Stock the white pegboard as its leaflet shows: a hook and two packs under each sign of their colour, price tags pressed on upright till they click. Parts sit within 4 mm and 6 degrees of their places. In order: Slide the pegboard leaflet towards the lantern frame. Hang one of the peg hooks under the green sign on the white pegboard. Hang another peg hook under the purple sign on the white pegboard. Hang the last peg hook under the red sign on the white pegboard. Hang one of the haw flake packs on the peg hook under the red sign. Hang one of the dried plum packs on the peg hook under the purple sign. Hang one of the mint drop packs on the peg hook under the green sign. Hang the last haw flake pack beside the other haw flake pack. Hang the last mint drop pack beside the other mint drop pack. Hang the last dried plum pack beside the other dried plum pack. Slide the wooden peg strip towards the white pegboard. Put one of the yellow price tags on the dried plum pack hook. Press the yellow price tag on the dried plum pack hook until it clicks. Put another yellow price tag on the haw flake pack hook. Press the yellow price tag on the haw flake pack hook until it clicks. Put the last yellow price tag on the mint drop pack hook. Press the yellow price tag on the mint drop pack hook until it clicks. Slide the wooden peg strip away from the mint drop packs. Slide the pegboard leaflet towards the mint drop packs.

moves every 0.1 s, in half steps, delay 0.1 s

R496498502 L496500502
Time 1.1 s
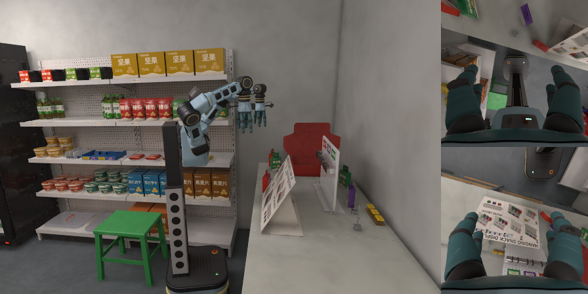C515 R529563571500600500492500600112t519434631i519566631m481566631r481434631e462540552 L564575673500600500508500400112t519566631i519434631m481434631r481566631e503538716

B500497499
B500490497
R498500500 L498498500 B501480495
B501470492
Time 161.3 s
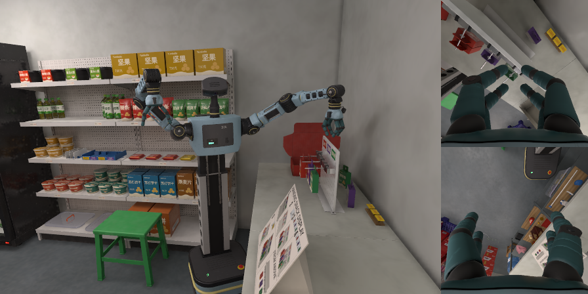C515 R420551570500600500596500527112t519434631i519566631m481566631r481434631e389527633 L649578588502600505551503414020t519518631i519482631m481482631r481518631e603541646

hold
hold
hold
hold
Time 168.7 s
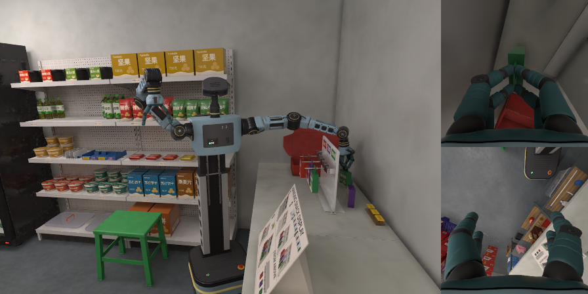C515 R420550571500600500596500527112t519434631i519566631m481566631r481434631e389527633 L696642641517599502403517485000t519505630i519493631m481493630r481506630e618573669

L491390492
L486366485
L481350482498500498500
L474342477
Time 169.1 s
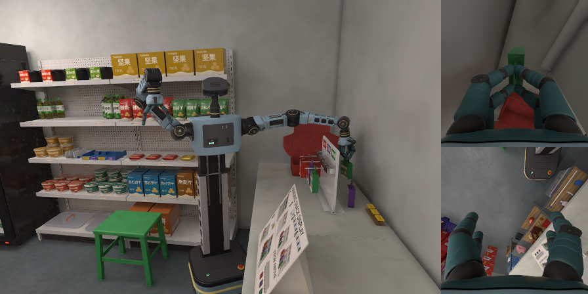C515 R420550571500600500596500527112t519434631i519566631m481566631r481434631e389527633 L696627640517598502403517485000t519505630i519493631m481493630r481506630e617568671

L468342476498502498500
L460342473496502497500e489444496
L455344470494504497500
L445348466494504497500
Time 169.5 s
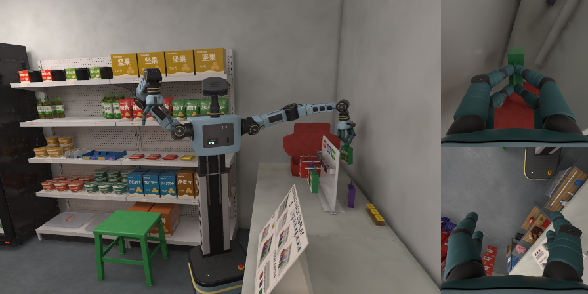C515 R420550571500600500596500527112t519434631i519566631m481566631r481434631e389527633 L691598635519598500403519486000t519505630i519493631m481493630r481506630e615559672

L436352462492504497500
L424360458491506496500
L415366454489508496500
L403376450489508494500
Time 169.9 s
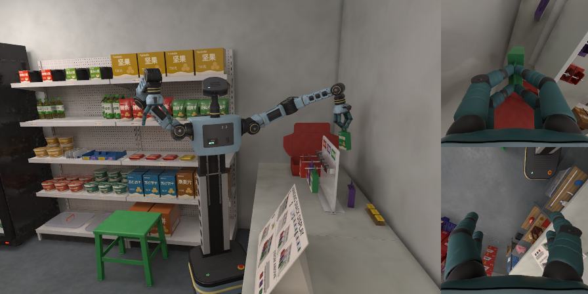C515 R420550571500600500596500527112t519434631i519566631m481566631r481434631e389527633 L681574628522597494403521487000t519505630i519493631m481493630r481506630e611549673

L393388449489510494500
L382402445489510494500
L372418441489512494500
L363438435491512494500i500525485m500520489r500481489
